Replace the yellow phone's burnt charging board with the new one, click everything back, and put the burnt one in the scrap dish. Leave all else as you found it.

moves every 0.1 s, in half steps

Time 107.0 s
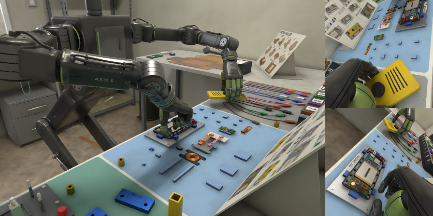C523 R509585408500600500566500575005t517532607i518561608m507544574r490540566l478540559e423523373 L570584488498600501496499600067t515493624i520410625m504410625r487410621l473415609e537532576

R438492566e460486494
R453506552
R474514529
R489514512
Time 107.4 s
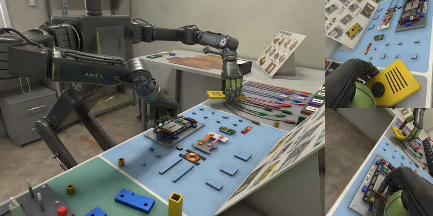C523 R500586417500600500566500575005t517532607i518561608m507544574r490540566l478540559e417522372 L570584488498600501496499600067t515493624i520410625m504410625r487410621l473415609e537532576

hold
Lt503439476i501538494
hold
hold
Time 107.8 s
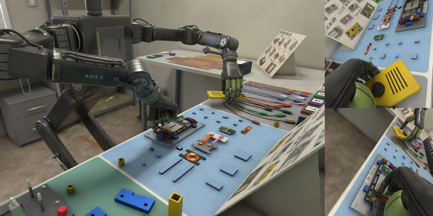C523 R500587418500600500566500575005t517532607i518561608m507544574r490540566l478540559e417522372 L570584488498600501496499600067t513493624i522411626m504410625r488409621l473415609e537532576

R500504500
R500512500
R498516499 Lr500510500
R497516501
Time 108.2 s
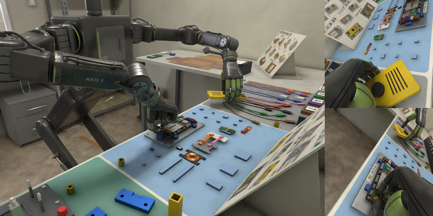C523 R500589417500600500566500575005t517532607i518561608m507544574r490540566l478540559e418523372 L570584488498600501496499600067t513493624i522411626m504410625r488409621l473415609e537532576

R497510501
hold
hold
Lt507439476
hold
R498500499
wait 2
